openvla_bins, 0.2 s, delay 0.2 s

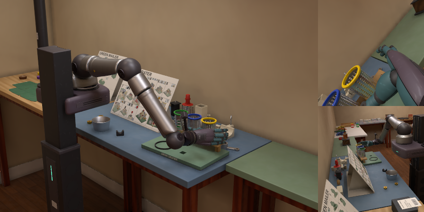R 223 107 1976, 22 -13 97, 98 6 -21, 96, tips 15 -36 106, 21 130 107, 4 130 108, -13 131 104, -30 124 84. Base. Camera 1759, 0 -95 -32

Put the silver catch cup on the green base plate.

127 110 122 130 138 146 255 128 127 127 128 123 133 128 123 133 128 124 131 128 126 130 128 128 128
